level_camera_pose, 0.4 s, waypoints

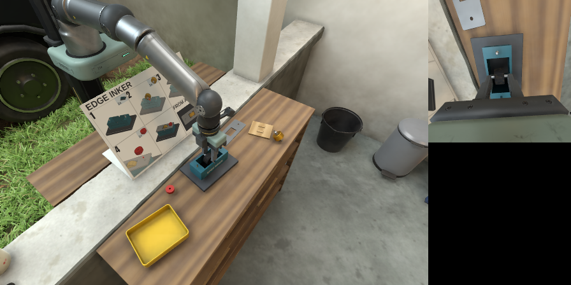R -15 655 522, 0 100 0, 72 0 -70, 34. Base. Camera 732, 0 75 66, 100 0 0
R496664380500600500572500430034 B500500500

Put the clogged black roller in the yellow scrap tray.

R496665380500600500572500430034
